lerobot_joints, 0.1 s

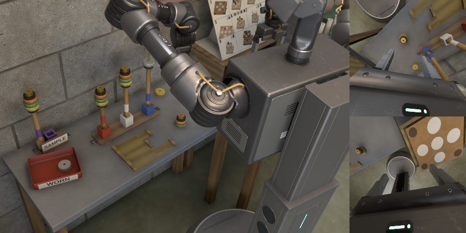R joints 144 26 -126 140 -49 25 -163, 358 -199 1045, 0 0 -100, 0 -100 0, 110. L joints 113 19 -112 120 -66 12 152, 441 131 943, 0 0 -100, 62 79 0, 70. Torso joints 690. Base. Camera -554 767 1850, 62 -39 -68, -49 -87 6
{"right_j1.pos": 144.0, "right_j2.pos": 26.2, "right_j3.pos": -125.9, "right_j4.pos": 139.9, "right_j5.pos": -49.2, "right_j6.pos": 25.2, "right_j7.pos": -162.5, "right_grip.pos": 100, "left_j1.pos": 113.4, "left_j2.pos": 18.6, "left_j3.pos": -112.1, "left_j4.pos": 120.4, "left_j5.pos": -66.5, "left_j6.pos": 11.8, "left_j7.pos": 151.9, "left_grip.pos": 63, "t1.pos": 689.9, "forward.pos": 0.0, "left.pos": 0.0, "turn_left.pos": 0.0}

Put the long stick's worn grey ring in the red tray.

{"right_j1.pos": 143.9, "right_j2.pos": 26.1, "right_j3.pos": -125.9, "right_j4.pos": 139.9, "right_j5.pos": -49.2, "right_j6.pos": 25.1, "right_j7.pos": -162.5, "right_grip.pos": 100, "left_j1.pos": 119.9, "left_j2.pos": 21.3, "left_j3.pos": -109.6, "left_j4.pos": 120.0, "left_j5.pos": -68.8, "left_j6.pos": 19.9, "left_j7.pos": 149.6, "left_grip.pos": 63, "t1.pos": 690.6, "forward.pos": 0.1, "left.pos": 0.0, "turn_left.pos": 0.0}
